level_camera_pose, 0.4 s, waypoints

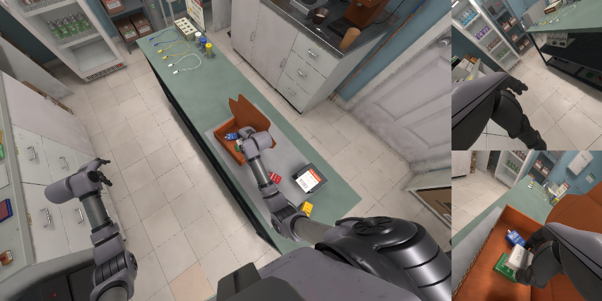R 95 774 357, 0 100 0, -41 0 91, 39, tips 15 19 124, 23 73 125, 5 74 125, -12 42 56, -28 40 51. L -566 712 161, 0 100 0, 41 0 -91, 96, tips 15 12 123, 26 -105 124, 5 -106 125, -16 -106 122, -40 -102 103. Base. Camera 869, 0 93 36, 100 0 0
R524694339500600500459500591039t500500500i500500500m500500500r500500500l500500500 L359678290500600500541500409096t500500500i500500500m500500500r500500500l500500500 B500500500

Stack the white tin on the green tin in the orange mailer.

R524702339500600500459500591025t502520496i499489498m500490498
